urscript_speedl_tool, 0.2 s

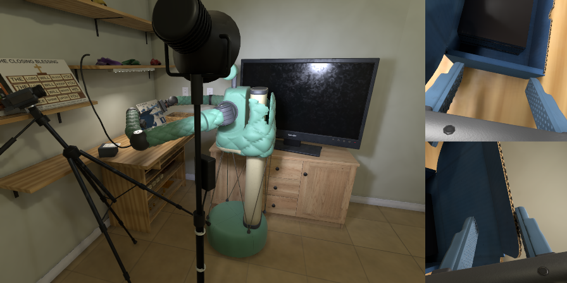R -530 391 1984, -85 39 -35, -45 -88 12, 44. L -568 518 1794, 15 82 55, 97 0 -26, 73. Base. Camera 1458, 0 32 95, 100 0 0

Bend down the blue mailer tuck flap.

speedl(in_tool([-0.025, 0.057, -0.110, 0.54, -0.05, 0.38]), a=5) # right
rq_move(152) # right
speedl(in_tool([-0.030, -0.049, -0.212, 0.00, -0.46, 0.00]), a=5) # left
rq_move(114) # left
set_base([0.000, 0.000, 0.00])
